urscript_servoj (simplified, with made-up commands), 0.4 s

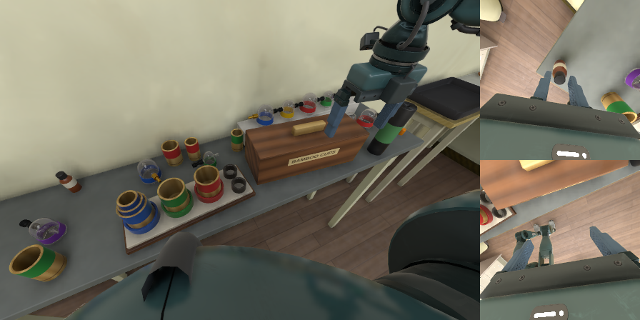R joints -15 113 28 120 -65 88 -141, 348 -339 252, 0 0 -100, -2 -100 0, 110. L joints 90 104 -100 103 -92 80 -148, 287 562 77, 0 0 -100, 55 -83 0, 34. Torso joints 416. Base. Camera 106 -21 493, 65 -18 -74, -26 -96 0
right: servoj([-0.2634, 1.9745, 0.4801, 2.0935, -1.1353, 1.5363, -2.4541])
right: rq_move(0)
left: servoj([1.5703, 1.8221, -1.7480, 1.7914, -1.6098, 1.3985, -2.5854])
left: rq_move(177)
set_torso([0.416])
set_base([0.000, 0.000, 0.0000])

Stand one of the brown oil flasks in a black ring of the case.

left: servoj([1.5711, 1.8227, -1.7454, 1.7920, -1.6093, 1.4017, -2.5856])
left: rq_move(224)
